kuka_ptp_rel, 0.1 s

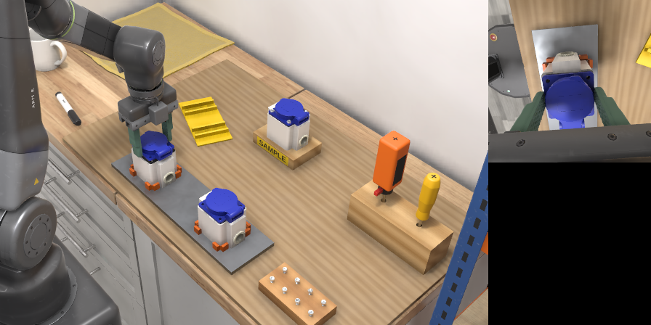R joints -28 24 108 -1 48 -63, 415 111 107, 0 -1 -100, 100 2 0, 64. Torso joints 487. Base. Camera -133 -793 991, 49 56 -67, 75 -66 1

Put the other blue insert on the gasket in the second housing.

PTP_REL {A1 0.03, A2 0.20, A3 0.04, A4 0.00, A5 -0.24, A6 -0.02}
GRIP(58.4)
